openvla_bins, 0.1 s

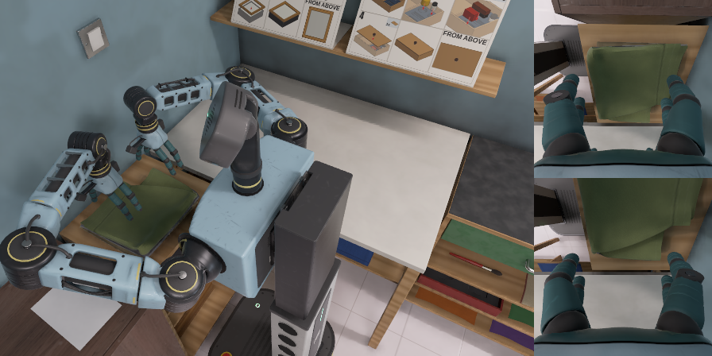R -330 -55 1212, 2 66 75, -88 -35 33, 112, tips 18 -66 131, 19 66 131, -19 66 131, -19 -66 131. L -422 68 1106, 1 66 75, -87 -36 33, 112, tips 19 66 131, 19 -66 132, -19 -66 132, -19 66 131. Base. Camera 1072, -2 -66 -75

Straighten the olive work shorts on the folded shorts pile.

131 131 130 128 128 128 211 128 128 128 128 128 128 128 128 128 128 128 128 131 131 128 128 128 128 211 128 128 128 128 128 128 128 128 128 128 128 128 128 128 128
